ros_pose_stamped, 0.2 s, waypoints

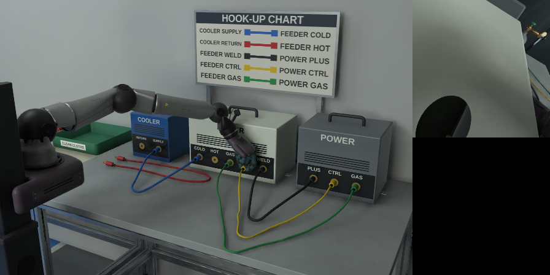R 692 -371 881, 18 13 -97, 1 -99 -13, 13, tips 13 31 124, 24 59 125, 7 60 125, -10 43 56, -22 41 51. Base. Camera -820 -1113 1547, 81 49 -31, 51 -86 -2
pose: {position: {x: 0.6924, y: -0.3712, z: 0.8811}, orientation: {x: -0.994, y: 0.002, z: -0.091, w: 0.067}}
gripper: {position: 0.0134}
thumb: {thumb_x: 0.0135, thumb_y: 0.0313, thumb_z: 0.1238}
index: {index_x: 0.0238, index_y: 0.0590, index_z: 0.1250}
middle: {middle_x: 0.0069, middle_y: 0.0603, middle_z: 0.1252}
ring: {ring_x: -0.0101, ring_y: 0.0430, ring_z: 0.0559}
little: {little_x: -0.0218, little_y: 0.0414, little_z: 0.0508}
base: {forward: 0.0000, left: 0.0000, turn_left: 0.000}

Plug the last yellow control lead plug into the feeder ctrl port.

pose: {position: {x: 0.6899, y: -0.3698, z: 0.8801}, orientation: {x: -0.978, y: 0.000, z: -0.206, w: 0.036}}
gripper: {position: 0.0155}
thumb: {thumb_x: 0.0135, thumb_y: 0.0293, thumb_z: 0.1238}
index: {index_x: 0.0238, index_y: 0.0610, index_z: 0.1250}
middle: {middle_x: 0.0069, middle_y: 0.0623, middle_z: 0.1252}
ring: {ring_x: -0.0102, ring_y: 0.0433, ring_z: 0.0557}
little: {little_x: -0.0214, little_y: 0.0414, little_z: 0.0507}
base: {forward: 0.0001, left: -0.0001, turn_left: 0.000}
